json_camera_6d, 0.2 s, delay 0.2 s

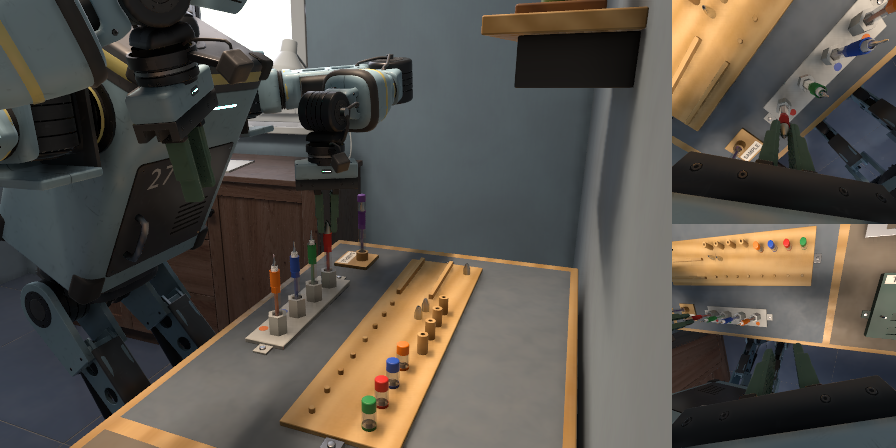R -157 -46 607, 12 86 50, -15 51 -84, 26. L -16 3 985, 2 96 29, -100 4 -8, 13. Base. Camera 414, -2 -95 -30
{"right": {"position": [-0.157, -0.046, 0.607], "rotation": [0.981, -0.028, -0.191, -0.149, 0.515, -0.844], "gripper": 0.026}, "left": {"position": [-0.016, 0.003, 0.985], "rotation": [0.088, 0.289, -0.953, -0.996, 0.043, -0.079], "gripper": 0.013}, "base": [0.000, 0.000, 0.000]}

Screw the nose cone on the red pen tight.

{"right": {"position": [-0.157, -0.046, 0.607], "rotation": [0.981, -0.028, -0.191, -0.149, 0.515, -0.844], "gripper": 0.026}, "left": {"position": [-0.016, 0.003, 0.985], "rotation": [-0.731, 0.215, -0.647, -0.682, -0.198, 0.704], "gripper": 0.000}, "base": [0.000, 0.000, 0.000]}
